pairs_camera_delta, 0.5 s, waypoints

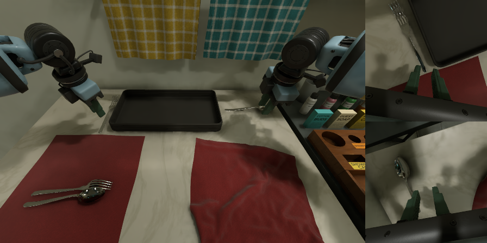R 273 -49 522, 1 55 84, -1 84 -55, 27. L -268 -35 492, 3 59 80, 81 46 -37, 24. Base. Head 0 45. Camera 1206, 0 -71 -71

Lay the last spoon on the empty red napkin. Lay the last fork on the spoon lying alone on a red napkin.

R: position x=+7 y=-23 z=+50 rotation rx=+2.8 ry=+0.0 rz=+0.0 | L: position x=-9 y=-36 z=+58 rotation rx=+2.4 ry=-20.0 rz=-26.7 | base forward=+0 left=+0 turn_left=+0.0
